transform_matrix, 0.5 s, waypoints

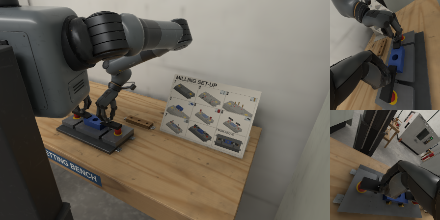R 379 -74 108, 0 -1 -100, -77 64 -1, 9, tips 17 34 123, 24 56 124, 6 62 125, -13 41 58. L 447 88 109, 1 0 -100, -27 96 0, 9, tips 18 -32 123, 24 -55 124, 6 -59 124, -13 -41 58. Base. Camera -446 -421 637, 87 9 -49, 11 -99 2
right matrix: -0.638 -0.770 0.001 0.379 -0.770 0.638 -0.007 -0.074 0.005 -0.005 -1.000 0.108; gripper: 0.009; thumb: 0.017 0.034 0.123; index: 0.024 0.056 0.124; middle: 0.006 0.062 0.125; ring: -0.013 0.041 0.058
left matrix: -0.962 -0.271 0.013 0.447 -0.271 0.963 0.001 0.088 -0.012 -0.003 -1.000 0.109; gripper: 0.009; thumb: 0.018 -0.032 0.123; index: 0.024 -0.055 0.124; middle: 0.006 -0.059 0.124; ring: -0.013 -0.041 0.058
base: 0.000 0.000 0.000

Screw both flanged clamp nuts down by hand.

right matrix: -0.989 -0.146 0.004 0.381 -0.146 0.989 -0.006 -0.074 -0.003 -0.007 -1.000 0.108; gripper: 0.000; thumb: 0.020 0.056 0.114; index: 0.023 0.045 0.120; middle: 0.006 0.047 0.118; ring: -0.013 0.042 0.056
left matrix: -0.900 0.436 0.007 0.449 0.436 0.900 -0.011 0.088 -0.011 -0.007 -1.000 0.109; gripper: 0.000; thumb: 0.019 -0.055 0.114; index: 0.023 -0.045 0.120; middle: 0.006 -0.047 0.118
base: 0.000 0.000 -0.001
